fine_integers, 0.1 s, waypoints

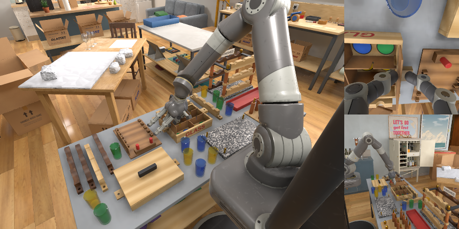R 576 22 116, 25 11 -96, 0 99 11, 11, tips 0 -19 176, 30 121 160, 0 16 178, -30 124 158. Base. Camera -80 447 784, 66 -43 -62, -56 -82 -3
57590,2210,11580,179,28864,1602,1137,0,-1863,17557,3034,12099,16032,0,1604,17788,-3034,12383,15785,0,0,0

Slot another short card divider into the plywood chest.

57565,2186,11606,209,28873,1544,1202,0,-1881,17554,3034,12481,15666,0,1615,17785,-3034,12414,15769,0,0,-1
